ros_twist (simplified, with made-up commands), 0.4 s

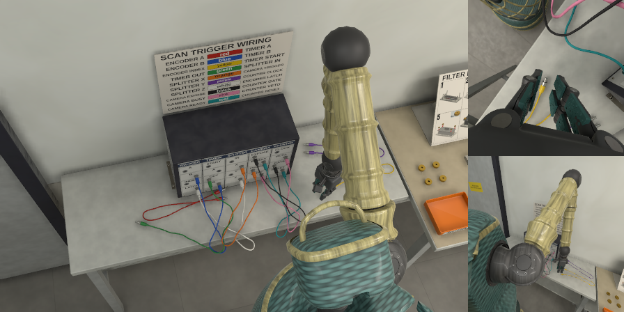R 380 -463 73, -1 0 -100, 100 -5 -1, 26. Base. Camera 11 340 1729, 36 -34 -87, -65 -76 3

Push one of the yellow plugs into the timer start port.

twist: {linear: {x: 0.002, y: -0.029, z: 0.029}, angular: {x: 0.00, y: 0.00, z: 1.00}}
gripper: {position: 0.034}
cmd_vel: {linear: {x: 0.000, y: 0.000}, angular: {z: 0.000}}
